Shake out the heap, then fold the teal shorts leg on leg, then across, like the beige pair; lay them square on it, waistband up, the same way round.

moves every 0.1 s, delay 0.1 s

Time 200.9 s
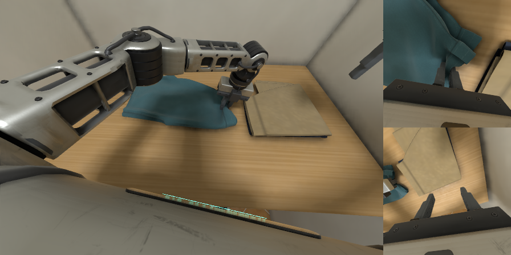C557 R606549315500600500598500479063e624508246 L534603339485599502598515487011e475538314 E512557

hold
hold
L499498500
L498492500
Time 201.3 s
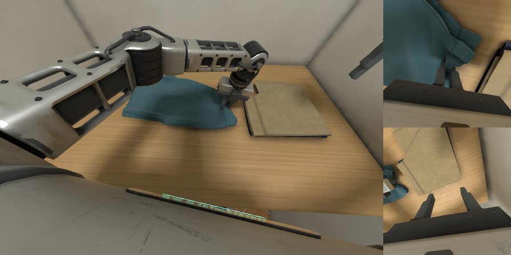C557 R606549315500600500598500479063e624508246 L534603339485599502598515487011e475538314 E512557

L497484501500499499500
L496478501500499498500
L495474500500499497500
L493473500499498497500
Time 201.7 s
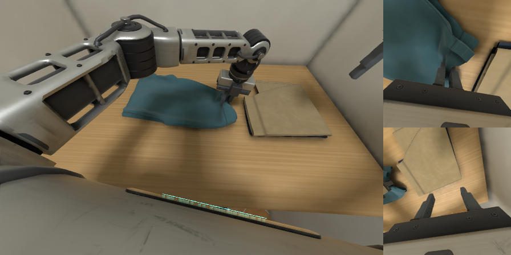C557 R606549315500600500598500479063e624508246 L532595339487599502598513487010e472534315 E512557

L491473500499498497500
L489474500499498496500
L487474501500497495500
L485474501499496496500
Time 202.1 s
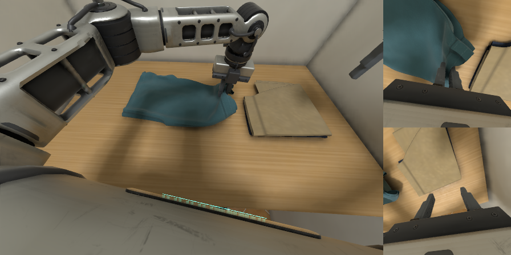C557 R606549315500600500598500479063e624508246 L528584339493600501599507491010e464529318 E512557

L483475501499497496500
L481477500499497497500
L480480500499498498500
L479481501
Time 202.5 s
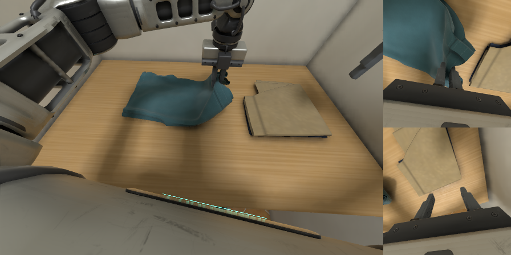C557 R606549315500600500598500479063e624508246 L521574339499600500600501495010e453524320 E512557

L478482502500500500500
L477483501
L475485501
L474486501
